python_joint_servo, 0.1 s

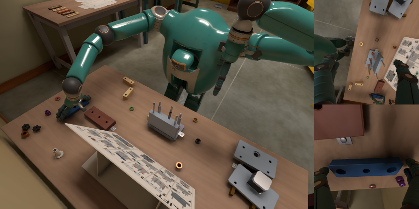R joints 90 44 -95 49 -97 80 -151, 613 -369 12, 0 -40 -92, 100 -3 1, 126, tips 0 -92 134, 12 91 136, -12 91 135. L joints 113 83 -61 122 -55 104 83, 319 224 334, 1 0 -100, 98 21 1, 126, tips 0 75 145, 12 -74 147, -12 -74 147. Torso joints 473. Base. Camera 821 271 682, -56 -34 -75, -57 82 6
right.servo_j([1.570, 0.763, -1.656, 0.851, -1.689, 1.398, -2.639])
right.gripper.move(0.126)
right.move_thumb(0.000, -0.092, 0.134)
right.move_index(0.012, 0.091, 0.136)
right.move_middle(-0.012, 0.091, 0.135)
left.servo_j([1.967, 1.455, -1.066, 2.129, -0.962, 1.813, 1.448])
left.gripper.move(0.126)
left.move_thumb(0.000, 0.075, 0.145)
left.move_index(0.012, -0.074, 0.147)
left.move_middle(-0.012, -0.074, 0.147)
torso.move(0.473)
base.move(0.000, 0.000, 0.000)

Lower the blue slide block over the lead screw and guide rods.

right.servo_j([1.567, 0.762, -1.655, 0.848, -1.689, 1.395, -2.639])
right.move_thumb(0.000, -0.092, 0.135)
right.move_index(0.012, 0.091, 0.135)
right.move_middle(-0.012, 0.091, 0.136)
